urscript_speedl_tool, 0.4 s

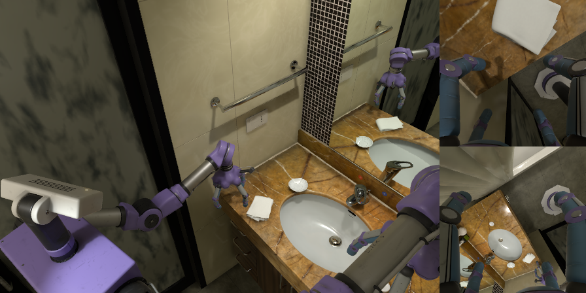R 323 734 367, 0 100 0, -77 0 63, 195, tips 0 -110 179, 109 0 179, 0 109 179, -109 0 179. L -64 1246 1053, 3 100 -3, 74 -4 -68, 147, tips 0 87 179, 79 0 179, 0 -79 179, -79 0 179. Camera 2138, -6 67 74, 100 9 0

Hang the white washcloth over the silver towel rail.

speedl(in_tool([0.000, 0.000, 0.000, 0.00, 0.00, 0.00]), a=5) # right
rq_move(0) # right
set_thumb([0.000, 0.000, 0.000]) # right
set_index([0.000, 0.000, 0.000]) # right
set_middle([0.000, 0.000, 0.000]) # right
set_ring([0.000, 0.000, 0.000]) # right
speedl(in_tool([0.005, 0.036, 0.002, -0.12, 0.00, 0.14]), a=5) # left
rq_move(103) # left
set_thumb([0.000, -0.028, 0.000]) # left
set_index([-0.035, 0.000, 0.000]) # left
set_middle([0.000, 0.035, 0.000]) # left
set_ring([0.035, 0.000, 0.000]) # left
